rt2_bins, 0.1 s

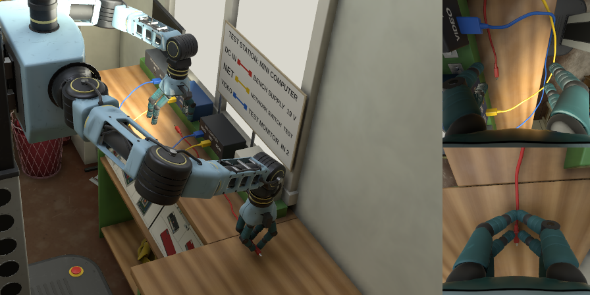R 417 -449 34, 0 1 -100, 100 -5 0, 0, tips 19 -3 131, 19 6 132, -19 10 130, -19 -10 130. L 415 50 86, -10 0 -99, -99 1 10, 97, tips 19 57 131, 19 -56 131, -19 -57 131, -19 56 131. Base. Camera -293 -1398 1168, 42 69 -59, 88 -46 10

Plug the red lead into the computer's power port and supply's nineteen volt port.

0 128 128 128 128 128 128 255 128 128 128 128 128 128 128 128 128 128 128 128 128 128 128 128 128 128 32 128 128 128 128 128 128 128 128 128 128 128 128 128 128 128
